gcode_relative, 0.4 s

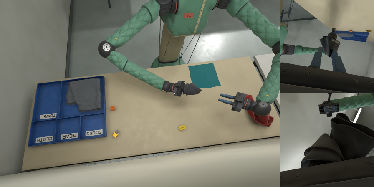R 744 -145 329, 46 73 51, -79 59 -13, 4. L 821 23 328, -56 -73 -39, 80 -60 0, 26. Base. Camera 1086 -522 1237, -37 3 -93, 13 99 -2

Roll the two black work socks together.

T1 G91 G1 X-0.9 Y-1.2 Z3.1 A-10.2 B6.7 C-0.9 S0.0
T2 G91 G1 X-8.7 Y-41.9 Z28.4 A9.2 B-7.0 C1.9 S85.4
